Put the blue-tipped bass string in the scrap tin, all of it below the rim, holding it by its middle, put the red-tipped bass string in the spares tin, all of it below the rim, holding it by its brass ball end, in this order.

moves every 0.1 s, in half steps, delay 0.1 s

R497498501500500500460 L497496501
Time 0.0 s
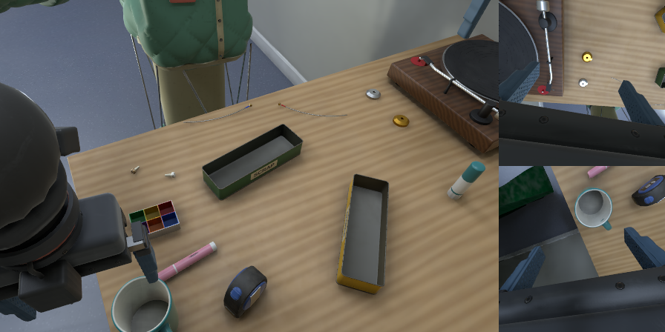C550 R463590282500600500594500533110e360554353 L611576395500600500406500467110e650540514

R500500513500504500460
R505502531500510500460
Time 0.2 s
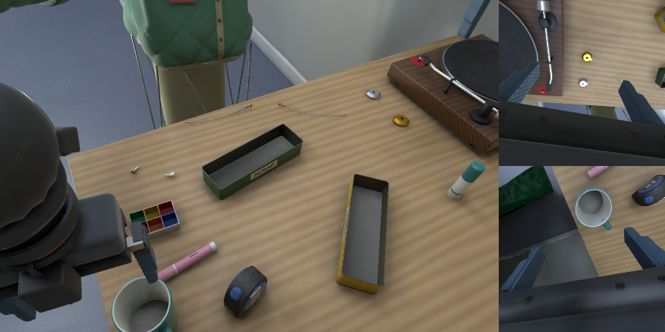C550 R463590282500600500595500532093e359554353 L611576395500600500406500467110e650540514

R513506557500518500460
R520510585501528498478
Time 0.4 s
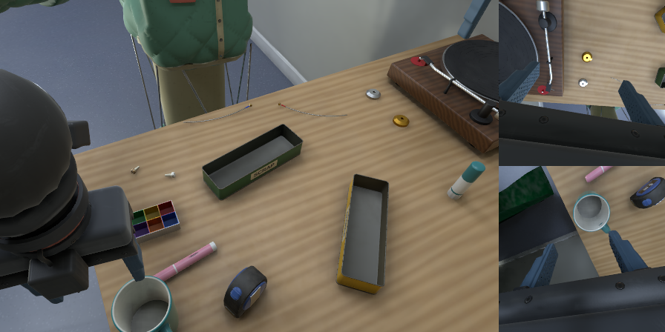C550 R464591286500600500596500528061e359554353 L611576395500600500406500467110e650540514

R525514602501534498500
R526516609500538500500e489502504
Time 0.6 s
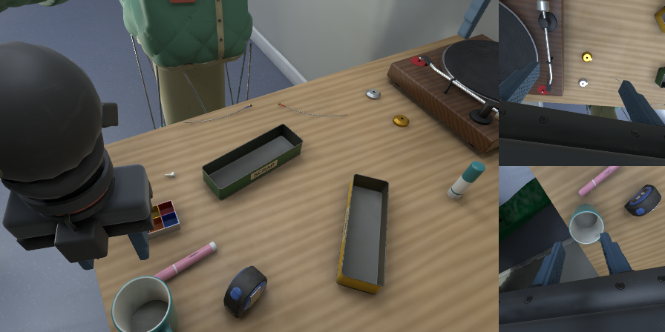C550 R468593298500600500599500514050e355555354 L611576395500600500406500467110e650540514

R527518612500538500500e494496504
R528518613500538500500e496494503
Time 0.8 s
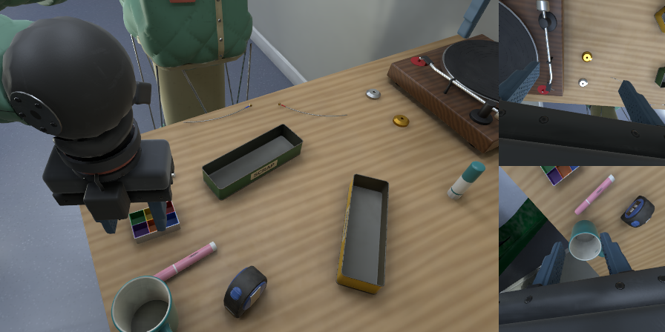C550 R470595307500600499600500504050e354555355 L611576395500600500406500467110e650540514

R528516613501538498500
R528516615503540499500
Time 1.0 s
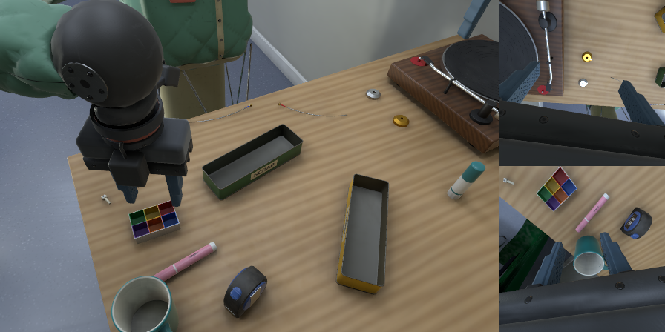C550 R473597318500600499600500490050e353554356 L611576395500600500406500467110e650540514

R526516614503540499500
R528518615501540498500e518492495
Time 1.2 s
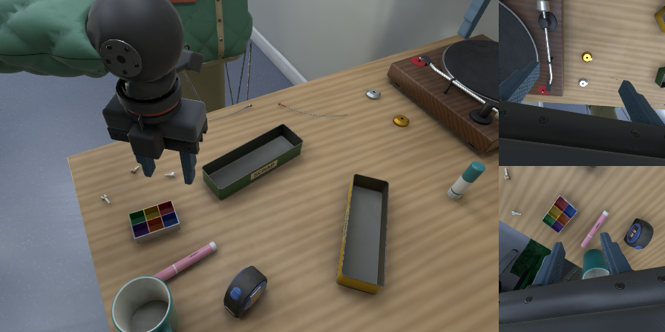C550 R476599330500600500597500476050e353553356 L611576395500600500406500467110e650540514

R528516613500538500500e523486493
R528516615502538501500e528486491
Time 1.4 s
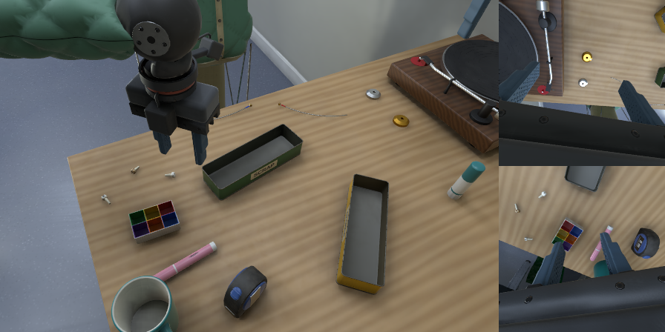C550 R479601341500600499593500463050e354552356 L611576395500600500406500467110e650540514

R529516616503538499500e534488489
R528516615501540498500e541488488
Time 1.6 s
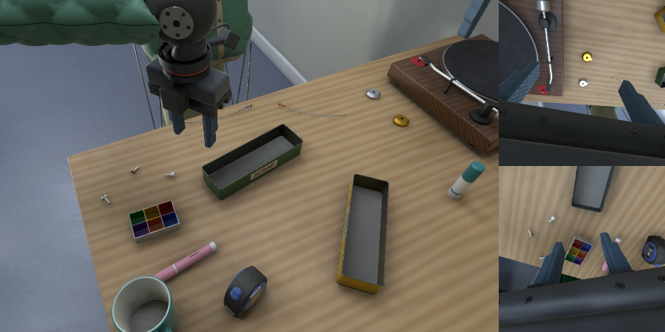C550 R483603353499600500587500450050e356550355 L611576395500600500406500467110e650540514

R528516613501540498500e544484487
R528518615501538498500e553482487
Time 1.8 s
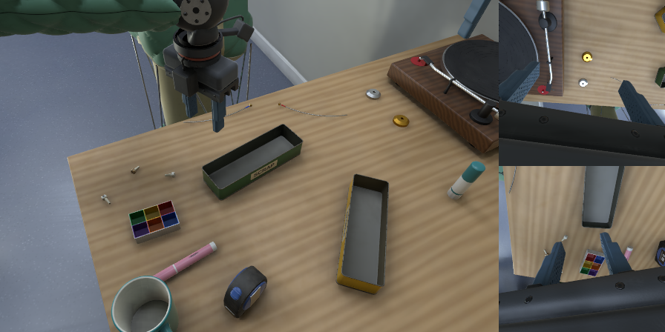C550 R486604365500600499579500439050e359548355 L611576395500600500406500467110e650540514

R528518615502538501500e560478486
R528516613502538501500
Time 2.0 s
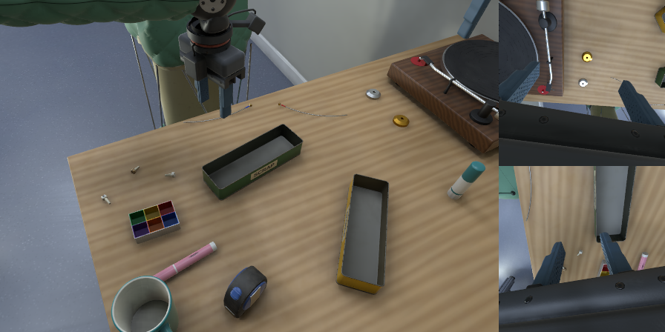C550 R489607376500600499570499429050e364545354 L611576395500600500406500467110e650540514

R528516613501540498500
R528518615501540498500
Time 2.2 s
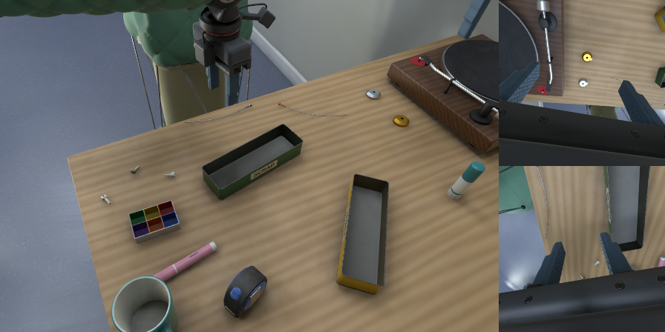C550 R492609388499600500559500419050e371542352 L611576395500600500406500467110e650540514

R525530602501534498500e581484487
R520548580500526500500e576498485
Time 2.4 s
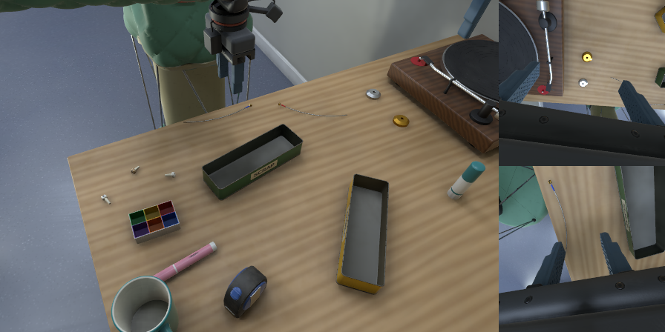C550 R495611399500600500547500412050e378540351 L611576395500600500406500467110e650540513

R512554550500518500500e556516484
R504546524e531524486
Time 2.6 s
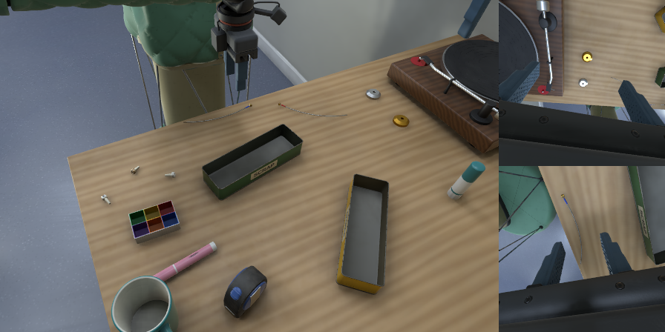C550 R497617407500600499540499408050e387538350 L612576395500600500406500467110e650540513

R498528508e511522490
R496510503501500498500e503514495
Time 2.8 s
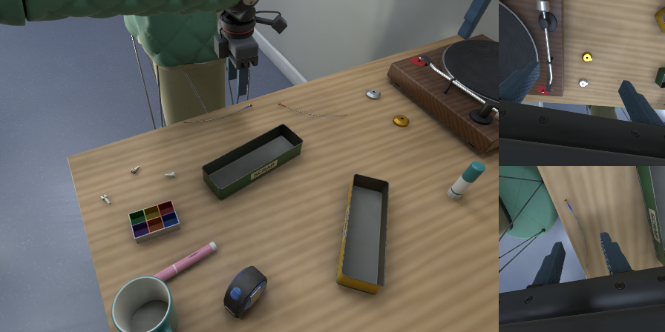C550 R498621408499600499538500407050e390540349 L612576395500600500406500467110e650540513

Re501508498
hold
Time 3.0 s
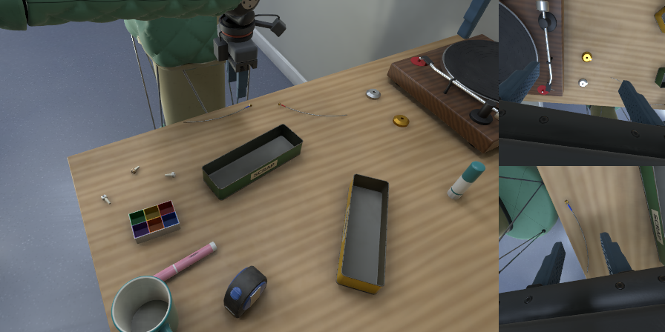C550 R498622408500600500538500407050e390541349 L611576395500600500406500467110e650540513

hold
hold
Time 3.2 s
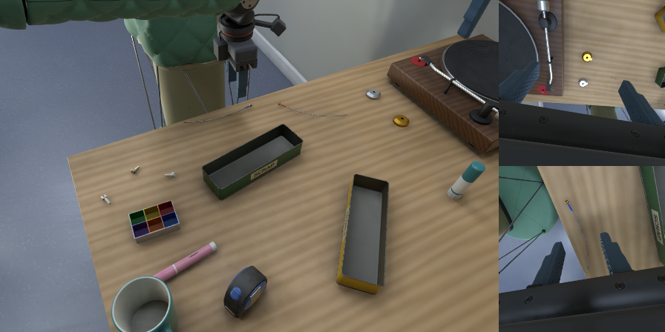C550 R498622408500600500538500407050e390541349 L611576395500600500406500467110e650540513

hold
R496496500
hold
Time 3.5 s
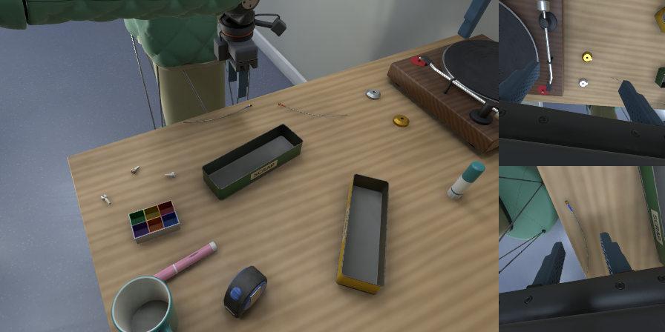C550 R498622408500600500538500407050e390541349 L612576395500600500406500467110e650540513

hold
hold
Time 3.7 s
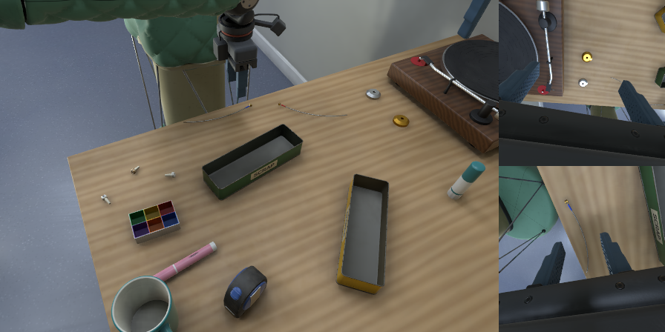C550 R498622408500600500538500407050e390541349 L611576395500600500406500467110e650540513

R487506498500500500466
R477518493
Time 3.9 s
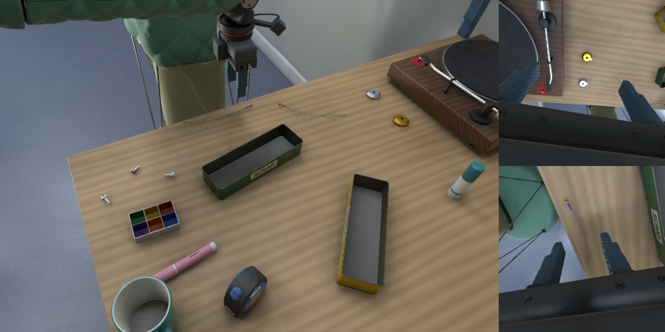C550 R498622408500600500538500407050e390541349 L611576395500600500406500467110e650540513

R463532489
R456542486
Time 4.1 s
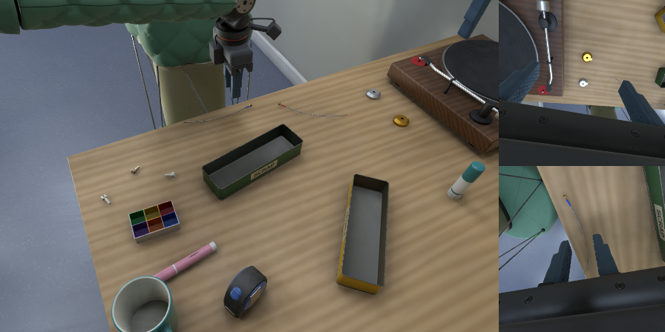C550 R495624407500600500538500407020e388542349 L611576395500600500406500467110e650540513

R458550487
R469552490e478538494
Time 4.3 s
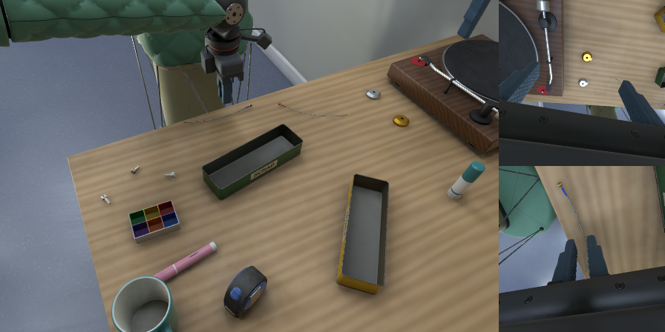C550 R490630406500600500538500407016e383546348 L611576395500600500406500467110e650540513

R485548495e494530493
R493540501
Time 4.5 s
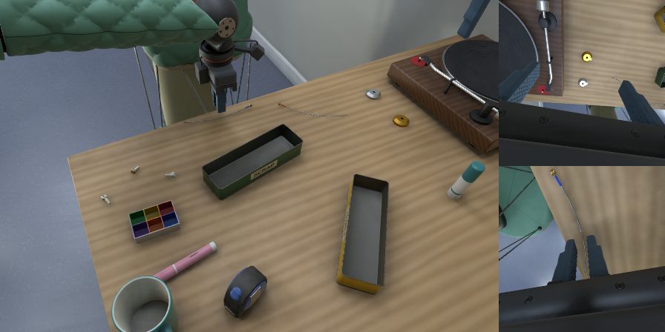C550 R487636404500600500538500407016e380551348 L611576395500600500406500467110e650540514

R496528503
R497518501 L496496503
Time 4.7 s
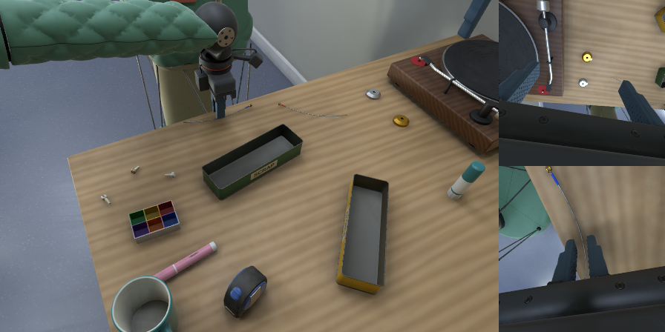C550 R487639405500600500538500407016e380552347 L612576395500600500406500467110e650540514

R497514501
R497512501
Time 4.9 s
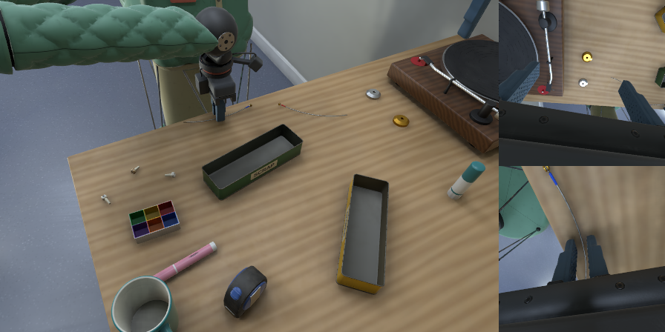C550 R487641404500600500538500407016e380554347 L611576395500600500406500467110e650540513

hold
R497502501
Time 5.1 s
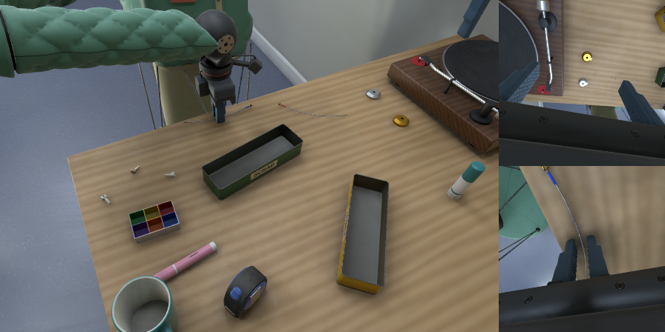C550 R487642405500600500538500407016e381555347 L611576395500600500406500467110e650540514

hold
hold
R497500501
R497498501500500500484
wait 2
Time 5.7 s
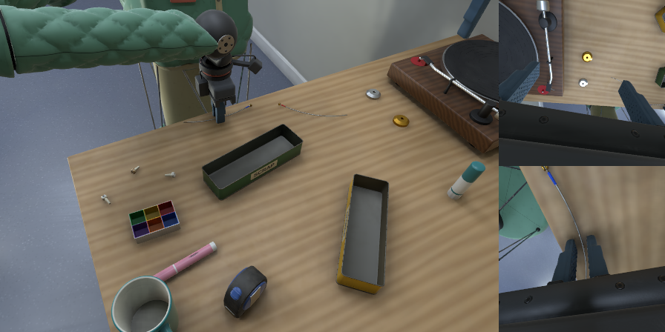C550 R487642405500600500538500407016e381555347 L611576395500600500406500467110e650540514

hold
R499496502
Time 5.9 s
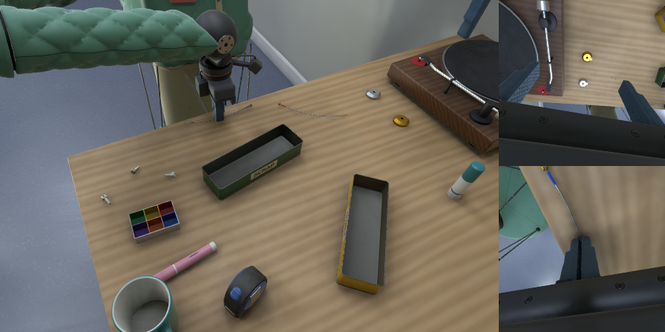C550 R487642404500600500538500407000e380555347 L611576395500600500406500467110e650540514

R499484502
R499468502
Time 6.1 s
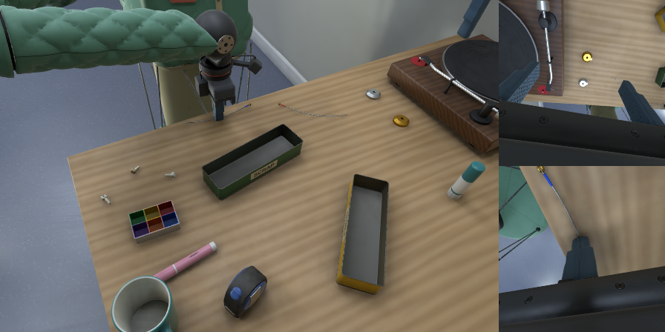C550 R487642405500600500538500407000e381554347 L611576395500600500406500467110e650540514

R498440499e490466511 L497496501
R503418493e484452515
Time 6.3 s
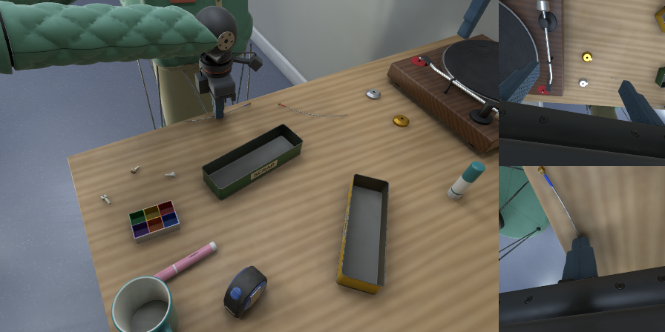C550 R487638404500600500538500407000e379551348 L611576395500600500406500467110e650540514

R516416470500494500500
R528428445500490500500
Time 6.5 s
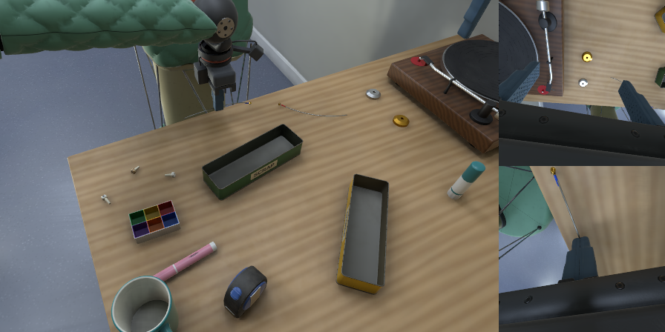C550 R488629403500600500538500407000e378546350 L611576395500600500406500467110e650540514

R539456421500486500500
R546484411500484500500e517514492
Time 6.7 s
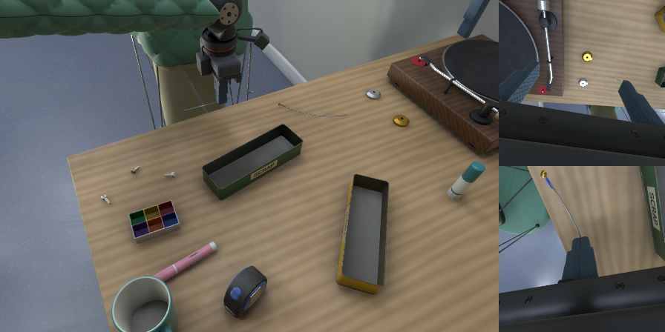C550 R491624399500600500541500409000e377545350 L611576395500600500406500467110e650540514

R549500406500482500500e525518490
R550502409500482500500e530520488
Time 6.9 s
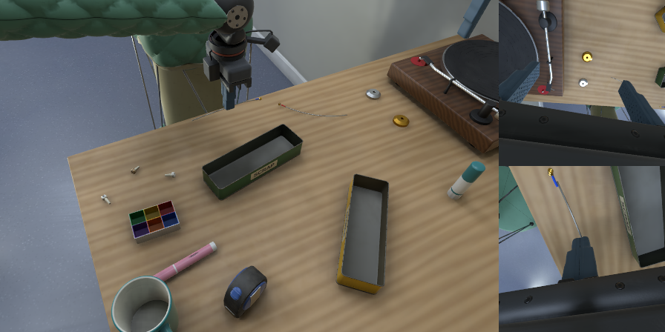C550 R495622389500600500546500411000e378546349 L611576395500600500406500467110e650540513

R544502417498482499500e526522488
R539500428498486499500e529518490
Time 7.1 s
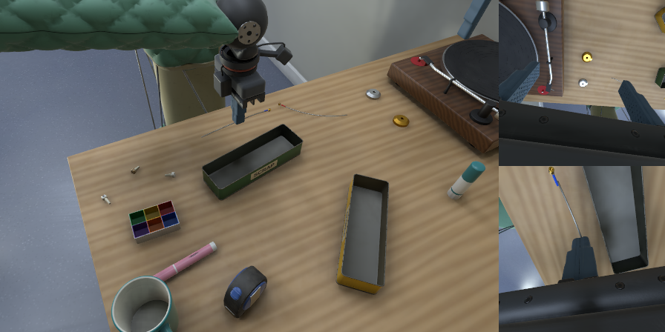C550 R501622379499600501552501415000e380547348 L611576395500600500406500467110e650540513

R527502447498490499500e522516491
R517500464498492499500e519512493
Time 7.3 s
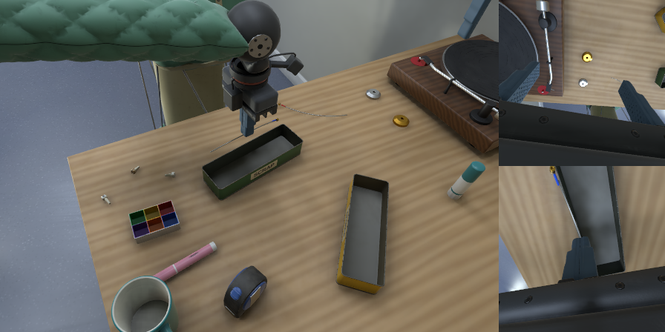C550 R505622371500600500557501417000e383548348 L611576395500600500406500467110e650540514

R508498484
R503498495
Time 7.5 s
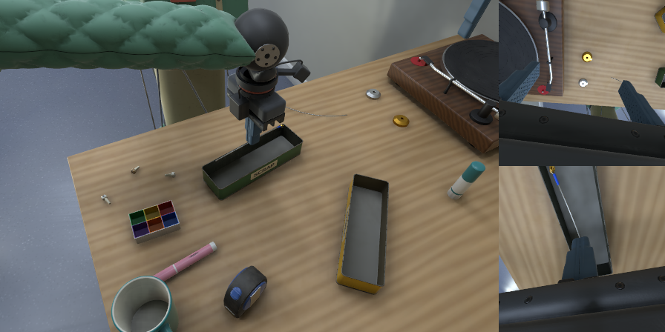C550 R507623367499600500559500419000e384549347 L611576395500600500406500467110e650540514

hold
R497498501
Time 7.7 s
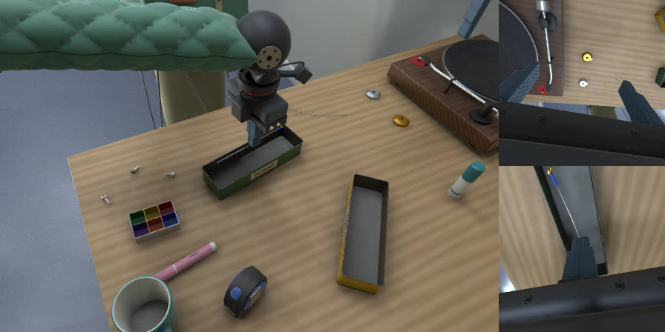C550 R508623367500600500559500420000e384549347 L611576395500600500406500467110e650540514

hold
hold
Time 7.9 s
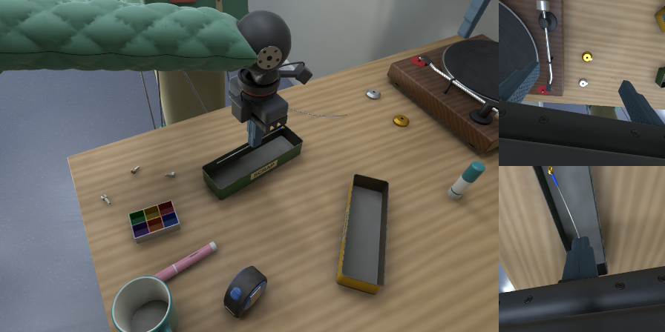C550 R508623367500600500559500420000e384549347 L611576395500600500406500467110e650540514

R496510503
R496526503
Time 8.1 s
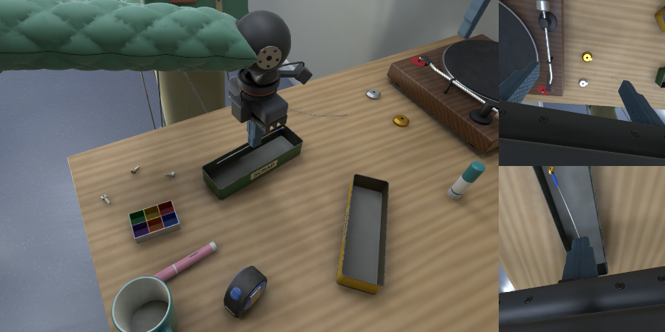C550 R508623366500600500559500420000e384549347 L611576395500600500406500467110e650540514

R496548503
R499558502
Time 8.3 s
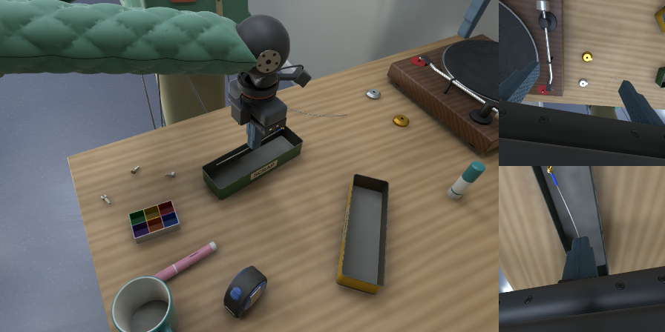C550 R507627367500600500559500419000e385552346 L611576395500600500406500467110e650540514

R499560502
R497548501501502498500e514528493
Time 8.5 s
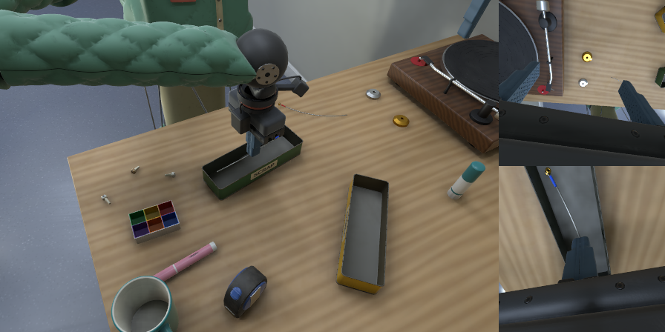C550 R508633367500600500559500420000e386556345 L611576395500600500406500467110e650540514

R496534503
R497522501
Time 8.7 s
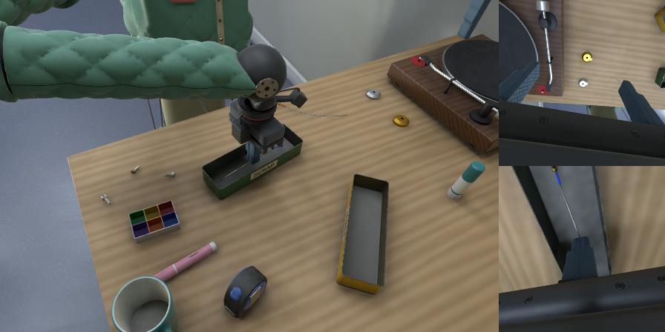C550 R507638367500600500559500419000e386557345 L611576395500600500406500467110e650540514

R497512501
hold
